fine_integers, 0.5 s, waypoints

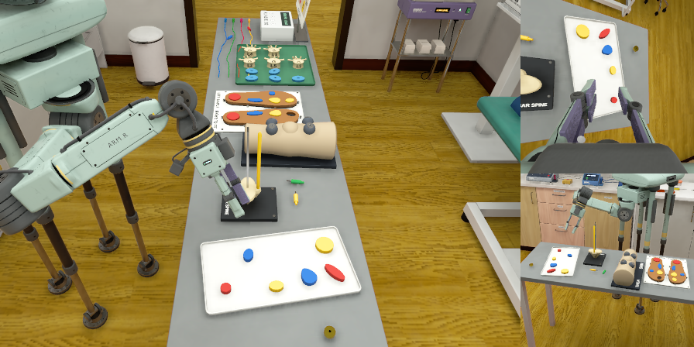R 746 3 188, 55 1 -84, 55 -76 35, 37. Base. Camera 1092 -448 798, -40 62 -68, 83 56 3
74560,281,18773,26660,9854,7998,3725,0,0,0

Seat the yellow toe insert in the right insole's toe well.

86735,-1839,7247,29331,10834,601,3726,1,-10,0
